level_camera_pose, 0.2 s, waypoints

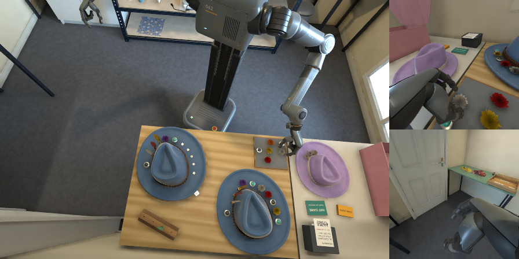R -520 832 984, 27 86 -42, -92 10 -38, 31, tips 17 14 123, 26 79 125, 6 44 75, -13 40 67. L 541 1074 343, -40 87 -30, -72 -10 68, 25, tips 16 -18 123, 26 -74 125, 6 -44 75, -13 -40 67. Base. Camera 1963, 3 92 39, 100 -4 0
R370708496527586458408510462031t500500500i500500500m500500500r500500500 L635769336460587470428490568025t500500500i500500500m500500500r500500500 B500500500

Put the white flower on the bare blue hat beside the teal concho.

R370708496526587457407510463031t500501500i500499500 L634773335460587470428490568025
